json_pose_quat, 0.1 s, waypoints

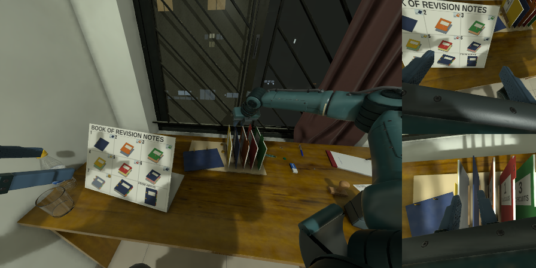R 598 -441 971, 54 -15 -83, -30 -95 -2, 28. L 403 175 1113, 54 -56 -63, -75 -66 -5, 110. Base. Camera 112 -34 1306, 77 -32 -55, -38 -93 0
{"right": {"position": [0.598, -0.441, 0.971], "rotation": [0.035, 0.944, -0.149, 0.293], "gripper": 0.028}, "left": {"position": [0.403, 0.175, 1.113], "rotation": [0.156, 0.819, -0.379, 0.402], "gripper": 0.110}, "base": [0.000, 0.000, 0.000]}

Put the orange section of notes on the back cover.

{"right": {"position": [0.573, -0.479, 0.957], "rotation": [0.069, 0.928, -0.241, 0.277]}, "left": {"rotation": [0.155, 0.819, -0.379, 0.402]}}
